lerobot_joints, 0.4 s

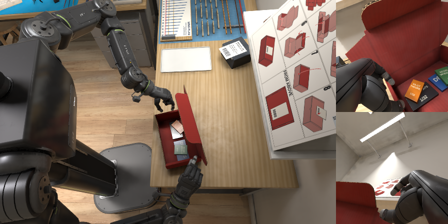R joints -9 22 -5 94 -27 54 70, 446 -150 1016, 53 84 -16, 26 2 97, 17, tips 13 21 105, 12 65 103, 5 36 58, -9 34 52, -18 33 47. L joints 48 58 -96 128 -2 -50 106, 389 107 917, 5 -39 -92, -100 5 -8, 20, tips 12 -16 104, 13 -62 106, 5 -37 62, -8 -34 55, -18 -32 50. Torso joints 839. Base. Camera 409 -300 1723, -2 44 -90, 98 -16 -10
{"right_j1.pos": -9.5, "right_j2.pos": 22.5, "right_j3.pos": -4.9, "right_j4.pos": 94.2, "right_j5.pos": -27.5, "right_j6.pos": 54.5, "right_j7.pos": 70.5, "right_grip.pos": 21, "right_thumb_x.pos": 13.0, "right_thumb_y.pos": 20.6, "right_thumb_z.pos": 104.5, "right_index_x.pos": 12.3, "right_index_y.pos": 64.7, "right_index_z.pos": 103.4, "right_middle_x.pos": 5.5, "right_middle_y.pos": 36.2, "right_middle_z.pos": 57.8, "right_ring_x.pos": -8.7, "right_ring_y.pos": 34.3, "right_ring_z.pos": 51.5, "right_little_x.pos": -18.5, "right_little_y.pos": 33.3, "right_little_z.pos": 46.5, "left_j1.pos": 47.8, "left_j2.pos": 57.7, "left_j3.pos": -95.9, "left_j4.pos": 128.0, "left_j5.pos": -1.6, "left_j6.pos": -50.5, "left_j7.pos": 105.8, "left_grip.pos": 25, "left_thumb_x.pos": 12.1, "left_thumb_y.pos": -16.4, "left_thumb_z.pos": 103.9, "left_index_x.pos": 12.7, "left_index_y.pos": -62.1, "left_index_z.pos": 105.6, "left_middle_x.pos": 5.4, "left_middle_y.pos": -36.7, "left_middle_z.pos": 62.3, "left_ring_x.pos": -8.3, "left_ring_y.pos": -34.2, "left_ring_z.pos": 54.8, "left_little_x.pos": -18.2, "left_little_y.pos": -32.3, "left_little_z.pos": 49.9, "t1.pos": 839.1, "forward.pos": 0.0, "left.pos": 0.0, "turn_left.pos": 0.0}

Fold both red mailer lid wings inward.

{"right_j1.pos": -11.8, "right_j2.pos": 34.3, "right_j3.pos": -4.7, "right_j4.pos": 99.4, "right_j5.pos": -23.6, "right_j6.pos": 40.6, "right_j7.pos": 88.0, "right_grip.pos": 23, "right_thumb_x.pos": 12.5, "right_thumb_y.pos": 18.0, "right_thumb_z.pos": 104.0, "right_index_x.pos": 12.4, "right_index_y.pos": 61.8, "right_index_z.pos": 105.4, "right_middle_x.pos": 5.5, "right_middle_y.pos": 36.5, "right_middle_z.pos": 61.8, "right_ring_x.pos": -8.7, "right_ring_y.pos": 34.2, "right_ring_z.pos": 53.3, "right_little_x.pos": -18.3, "right_little_y.pos": 33.2, "right_little_z.pos": 47.5, "left_j1.pos": 34.9, "left_j2.pos": 72.7, "left_j3.pos": -86.1, "left_j4.pos": 125.6, "left_j5.pos": -24.3, "left_j6.pos": -27.6, "left_j7.pos": 135.9, "left_grip.pos": 24, "left_thumb_x.pos": 12.6, "left_thumb_y.pos": -16.9, "left_thumb_z.pos": 104.5, "left_index_x.pos": 12.7, "left_index_y.pos": -61.1, "left_index_z.pos": 105.6, "left_middle_x.pos": 5.4, "left_middle_y.pos": -36.8, "left_middle_z.pos": 62.6, "left_ring_x.pos": -8.3, "left_ring_y.pos": -34.3, "left_ring_z.pos": 54.8, "left_little_x.pos": -18.0, "left_little_y.pos": -32.3, "left_little_z.pos": 49.9, "t1.pos": 839.9, "forward.pos": 0.0, "left.pos": 0.1, "turn_left.pos": 0.0}
